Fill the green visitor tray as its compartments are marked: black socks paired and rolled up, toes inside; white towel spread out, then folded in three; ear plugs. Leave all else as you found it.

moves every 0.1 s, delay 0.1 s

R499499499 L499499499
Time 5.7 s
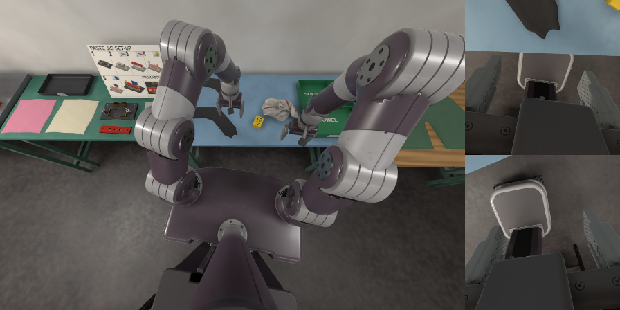C569 R571655335500600500599500485094e563537300 L499658371500600500599500485094e482550327 E509569

B503500501
L500499499 B513499505
B525498509
B536498514
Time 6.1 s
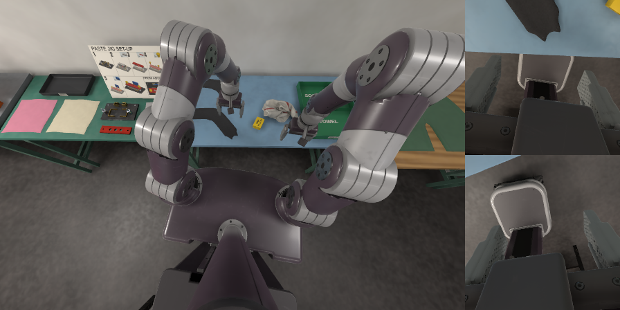C569 R571655335500600501599500485094e563537302 L500658371500600500599500485094e482550329 E509569

B545498517
B553497519
B557497521
B558497522
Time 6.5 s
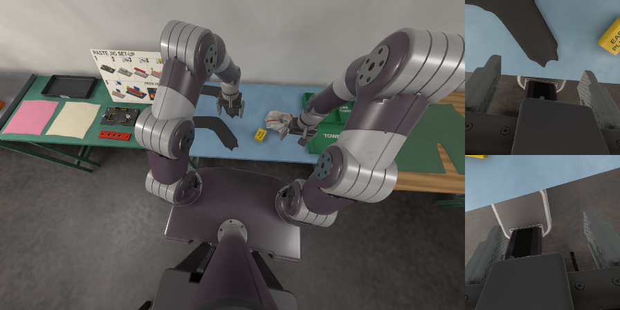C569 R571655335500600500599500485094e563537301 L500658371500600500599500485094e482550327 E509569

B556498521
B552498520
B545498517
B536498514
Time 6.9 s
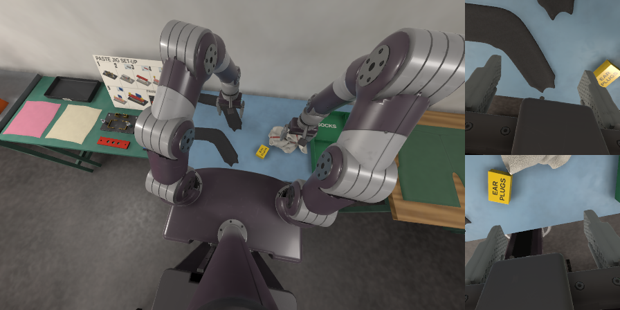C569 R571655334500600500599500485094e562537296 L499659370500600500599500485094e482550323 E509569

B524498509
B512499504
hold
hold
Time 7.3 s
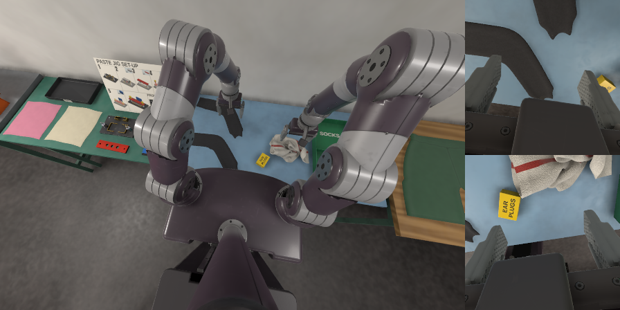C569 R571655333500600500599500485094e562537298 L499658369500600500599500485094e481549325 E509569

hold
hold
hold
hold
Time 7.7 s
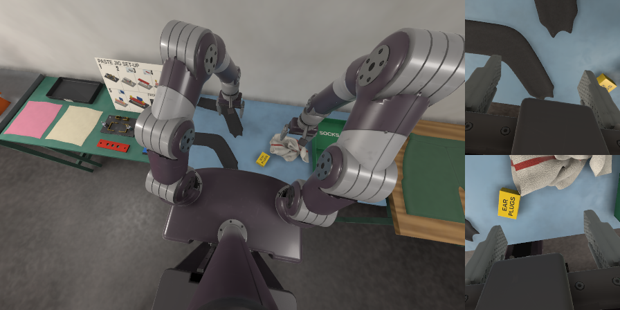C569 R571655335500600500599500485094e563537300 L500658371500600500599500485094e482550327 E509569

R500499498
hold
hold
hold
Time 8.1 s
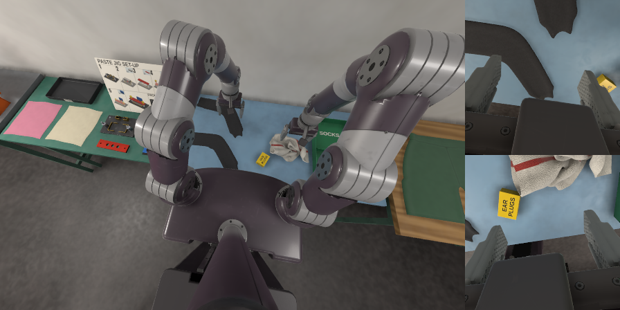C569 R571655334500600500599500485094e563537300 L500658370500600500599500485094e482550327 E509569

E494491
E480471
E466451
E464447
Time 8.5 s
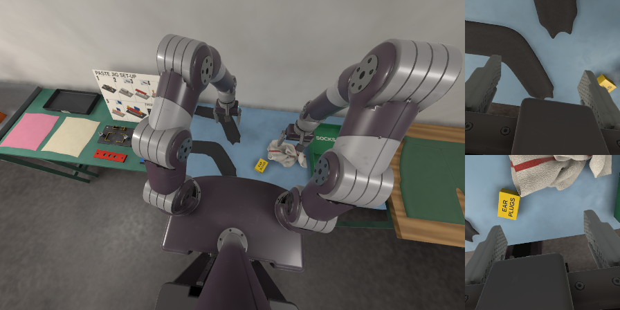C566 R569656335500600500599500488094e561537301 L496659369500600500599500488094e479550325 E507566

E475463
hold
hold
hold
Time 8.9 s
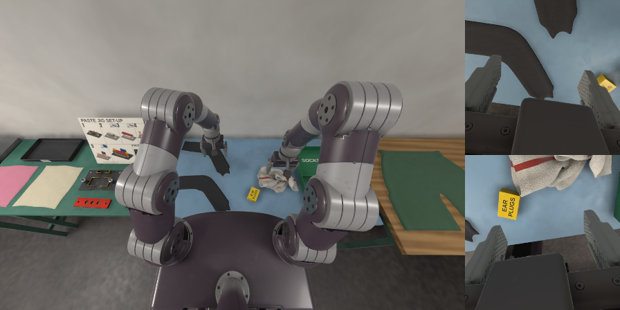C556 R556658339500600500600500501094e553540304 L480661364500600500600500501094e469552318 E500556

hold
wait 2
R487513493499506500497 L483508512502501500492
R475528486498513500500 L466517526504502501484
R469533485498515501494 L459521532504502501500
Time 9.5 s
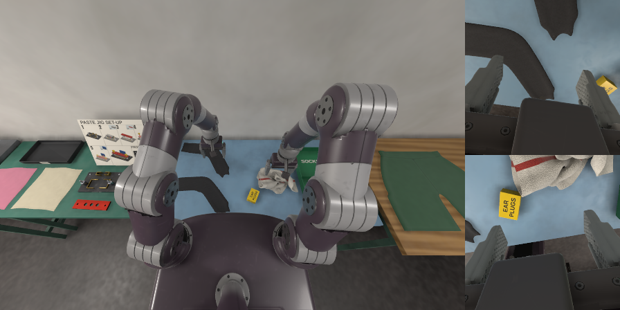C556 R555659339500600500600500499094e552541306 L478662365500600500600500501090e467554320 E500556

R469533485498515501492 L459520531505502502492
R470532483498515501500 L461519530505502502500
R471532483498515501497 L462519530505502502492
R471532484498515501500 L461519530506502502500
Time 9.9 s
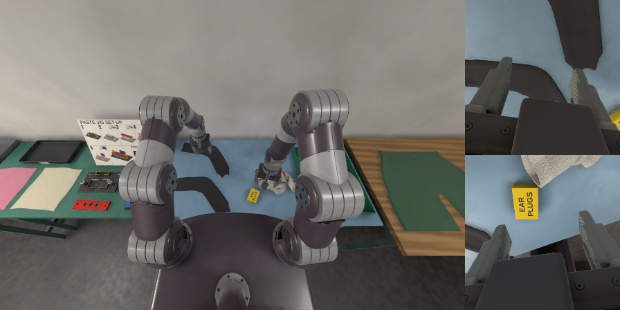C556 R541676331499600496597500474083e544550315 L459672380498600507600502497070e459563328 E500556

R472530486498514501500 L460520531506502502492
R483517491499509501500 L460520531505502502500
R494505496 L461520531505502502492
L461519531506502502500
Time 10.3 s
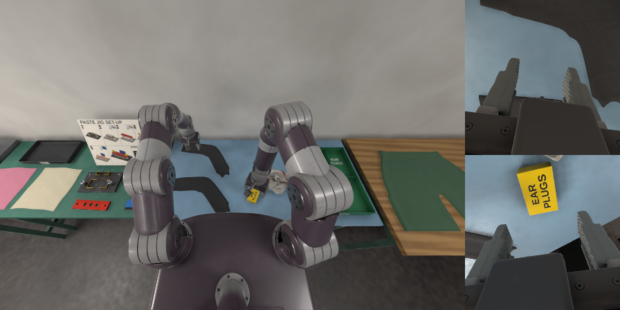C556 R530688326498600493590499456080e535561319 L442681393496599513600504494054e450576335 E500556

L461519531506502502492
L461519531505502502500
L464518529505502501500
L478511518504501501500
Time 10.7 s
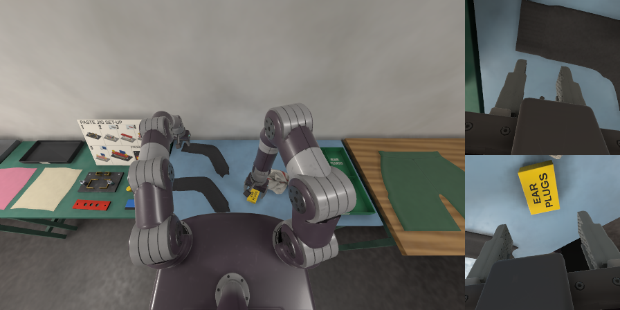C556 R530688326497600494590500456080e535561318 L425690407495598520599507492038e440593340 E500556

R501499499 L492503506
hold
hold
hold
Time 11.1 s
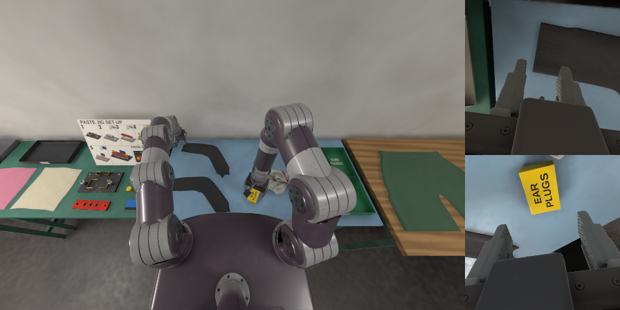C556 R530688326497600494590500456080e535561318 L419693412495597523599508491038e437601341 E500556

hold
hold
L501498498
hold
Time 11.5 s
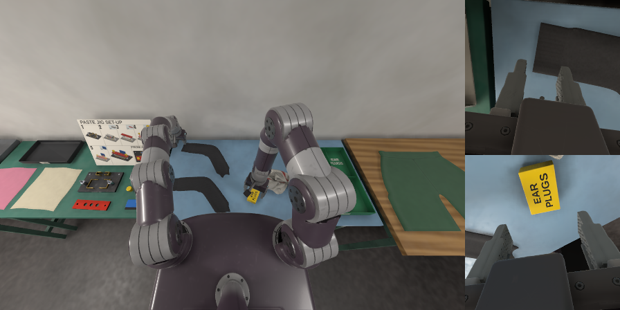C556 R530688326497600493590500456080e535561318 L419693412494597523599508491038e437601341 E500556

hold
hold
R504513502498499497496
R507526505495497495500
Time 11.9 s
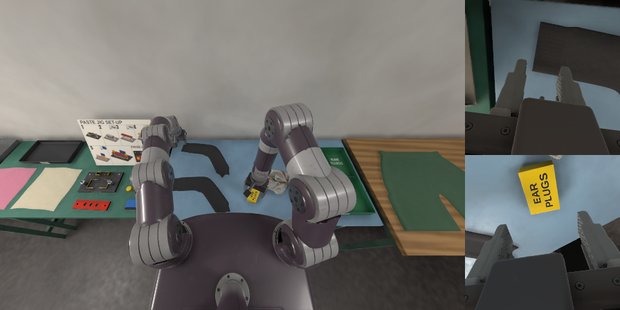C556 R530688326497600493590500456080e535561318 L419693412494597523599508491038e437600341 E500556

R506530506496497496500
R505527503499499498500
R503524500500500499500
R501522499
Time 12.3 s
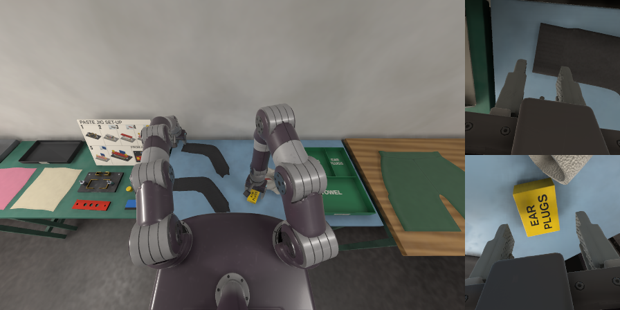C556 R532700328503599488591492459076e532573331 L419693411494597523599508491038e437600340 E500556

R500516499
R500507499
hold
hold
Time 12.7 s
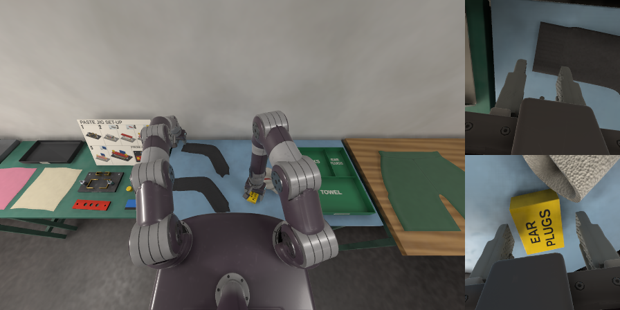C556 R532707328503599488591492459076e531580334 L419693412494597523599508491038e437600341 E500556

R501499499
hold
hold
R500499499500500500497
